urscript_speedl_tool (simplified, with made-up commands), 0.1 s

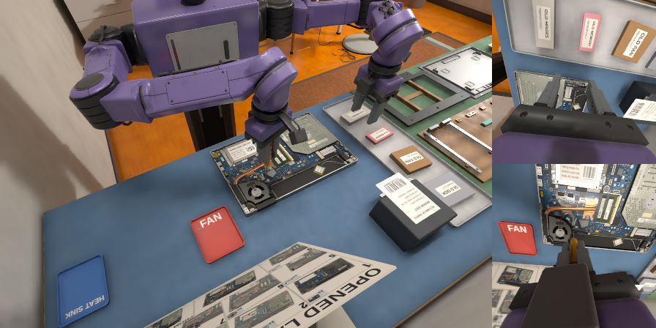R 31 460 391, 0 100 -1, 72 1 70, 16. L 303 469 540, 0 100 0, 46 0 -89, 50. Base. Camera 1390, -3 78 62, 100 4 0

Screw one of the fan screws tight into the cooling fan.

right: speedl(in_tool([0.006, -0.008, 0.000, 0.00, 0.00, 2.32]), a=5)
right: rq_move(254)
left: speedl(in_tool([0.000, 0.000, 0.000, 0.00, 0.00, 0.00]), a=5)
left: rq_move(119)
set_base([0.000, 0.000, 0.00])
